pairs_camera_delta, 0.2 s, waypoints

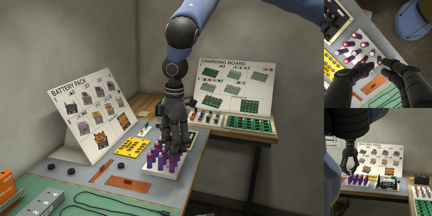R 32 127 829, -2 93 36, 45 33 -83, 18, tips 0 -21 177, 15 19 178, -15 19 178. Base. Camera 1320, 1 -94 -35

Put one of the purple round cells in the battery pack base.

position x=+0 y=+11 z=+3 rotation rx=+0.1 ry=+0.0 rz=+0.0 grip=+1 thumb thumb_x=+0 thumb_y=+0 thumb_z=+0 index index_x=+0 index_y=+0 index_z=+0 middle middle_x=+0 middle_y=+0 middle_z=+0 | base forward=+0 left=+0 turn_left=+0.0
